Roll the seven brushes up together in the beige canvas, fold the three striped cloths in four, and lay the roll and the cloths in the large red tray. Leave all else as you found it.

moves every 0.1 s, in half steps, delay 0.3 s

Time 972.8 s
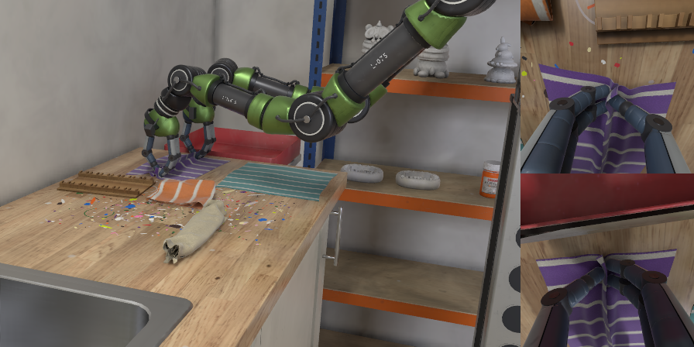C515 R461599660501600500594499466000t500488646i512507647m488505647e562555643 L443598612501600500405501532000t500510646i512494647m488497648e533552562

R502476500 L502474500
R500472500502500504500 L500472498502500504500
R498470500502500504500 L498468500502500506500
R496466500502500506500 L498468500
R494462502502498506500m500492496 L496464500502500506500
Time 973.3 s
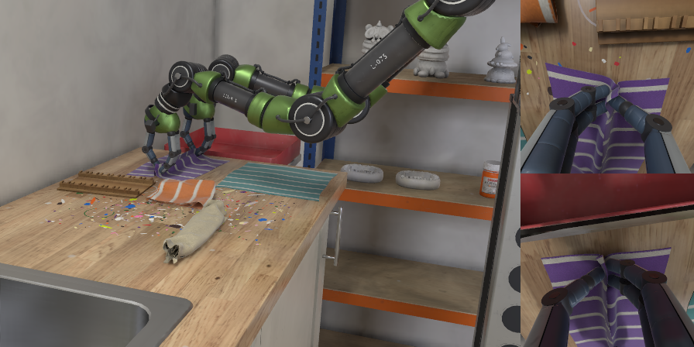C515 R461596660500600500594500466000t500489646i512507647m488505647e562555643 L443596612500600500405500532000t500510646i512495647m488497648e534552562

R492460503503498510500 L496460500503498510500
R488458503505498514500 L492456503505498514500
R486458505505498518500 L490458503505498518500
R482458505505498518500 L486456505505498520500
R480460505505498518500 L482460505505498518500
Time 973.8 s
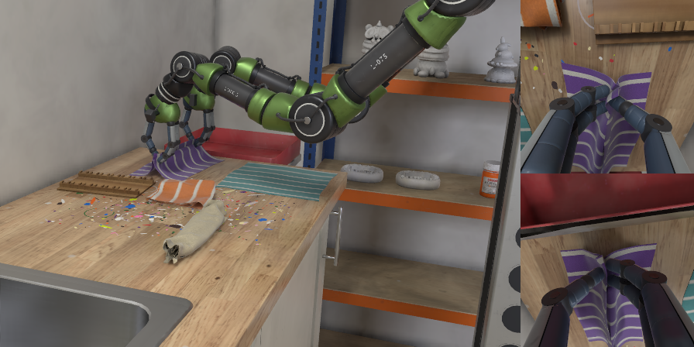C515 R459589660496600501594504467000t500489646i512507647m488505647e562555643 L442589612496600501405496532000t500510646i512495647m488497648e534552562

R478464507505500518500 L482464505505498516500
R476468508505500516500 L480470505505498516500
R476472506505498514500 L480474505505500514500
R478474505505498512500 L482476505505500512500
R480480505505498510500 L484478505503500512500
